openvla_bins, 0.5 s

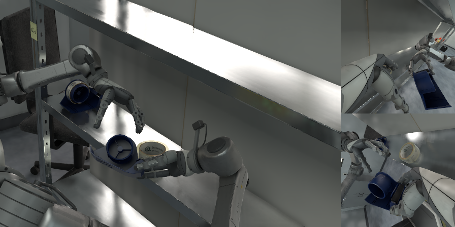R -83 139 1320, -98 17 -10, -7 15 99, 63, tips 12 11 134, 25 91 135, 7 89 135, -11 87 131. L -147 34 1423, 1 94 -35, -95 -10 -28, 104, tips 9 10 133, 25 -110 136, 7 -112 136, -11 -113 131. Camera 849, 7 -88 -46

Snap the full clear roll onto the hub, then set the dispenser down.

188 143 116 85 163 115 118 128 128 128 128 128 128 128 128 128 128 128 128 169 143 176 186 110 101 255 128 128 128 128 128 128 128 128 128 128 128 128
